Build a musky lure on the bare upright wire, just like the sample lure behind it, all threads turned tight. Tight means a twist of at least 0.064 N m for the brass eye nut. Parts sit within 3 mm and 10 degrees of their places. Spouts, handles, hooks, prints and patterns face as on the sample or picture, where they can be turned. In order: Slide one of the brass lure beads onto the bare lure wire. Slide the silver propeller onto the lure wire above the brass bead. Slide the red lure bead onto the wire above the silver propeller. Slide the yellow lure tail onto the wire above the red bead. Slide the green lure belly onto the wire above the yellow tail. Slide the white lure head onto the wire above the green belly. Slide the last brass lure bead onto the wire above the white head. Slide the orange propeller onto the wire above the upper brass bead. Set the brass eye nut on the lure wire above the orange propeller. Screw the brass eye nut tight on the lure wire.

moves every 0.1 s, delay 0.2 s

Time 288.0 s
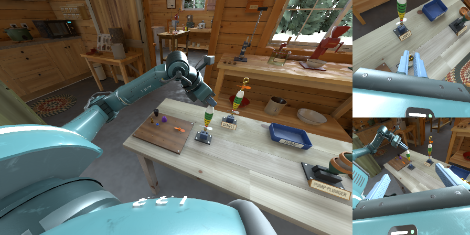C542 R597530252456528586589497546110e611583179 L538568347566572520530500405013e436564334 E528541

hold
hold
hold
L488497496
L476496493500501500500
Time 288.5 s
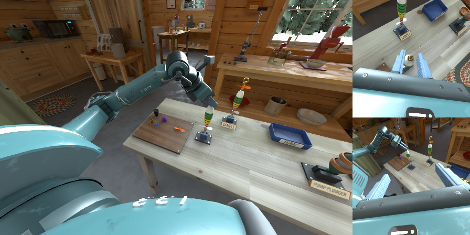C542 R597530252456528586589497546110e611583179 L538568347566572520530500405028e436564334 E528541

L467504496500504500500
L466517502500507500500
L470530509500510500500
L475537513500512500500
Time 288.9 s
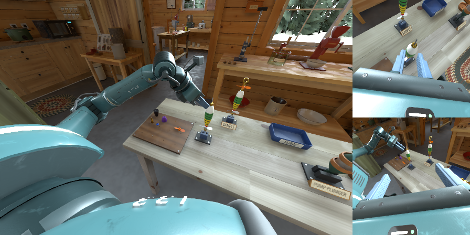C542 R597530252456528586589497546110e611583179 L527569346567572518526500403028e427563331 E528541

L477541516500513500500
L478541516500513500500
L478541515500513500500
L479539515500512500500
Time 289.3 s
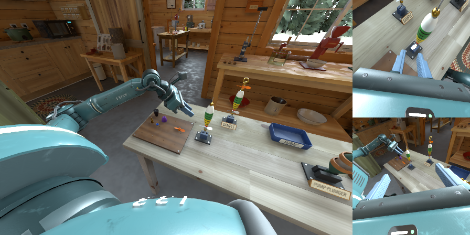C542 R597530252456528586589497546110e611583179 L517584352569572506509499400028e412566323 E528541

L482532512500510500500
L487523509500507499500
L493513505500504500500
hold
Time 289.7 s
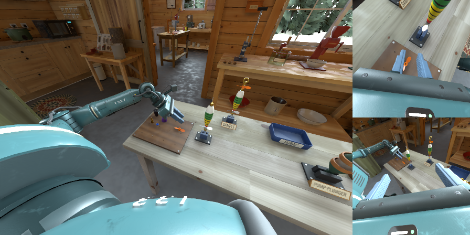C542 R597530252456528586589497546110e611583179 L509599357570571494493499400028e408569319 E528541

hold
hold
L500512499500500500494
L500524499
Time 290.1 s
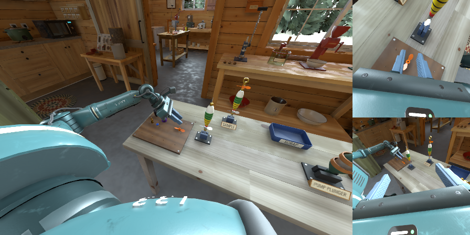C542 R597530252456528586589497546110e611583179 L507601358570571493491499400028e408570319 E528541

L500529500
L500527500
L500520500
L499514500
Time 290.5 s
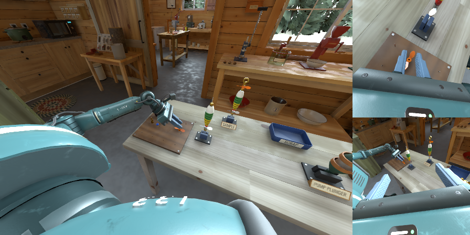C542 R597530252456528586589497546110e611583179 L508611358570571492491499400022e408572318 E528541

hold
L500502500
hold
hold
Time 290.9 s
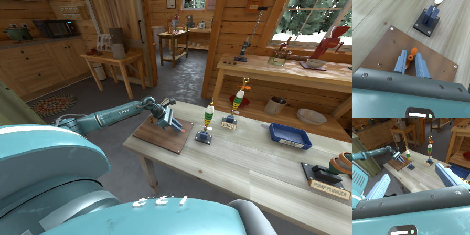C542 R597530252456528586589497546110e611583179 L507616358570571493491499400022e409575317 E528541

L500500500500500500478
hold
hold
hold
hold
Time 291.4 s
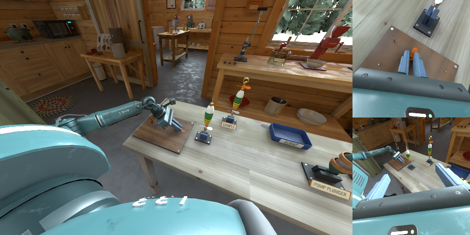C542 R597530252456528586589497546110e611583179 L507616358570571493491499400011e409575317 E528541

hold
L500487499
L501473499
L504460497
L508455494
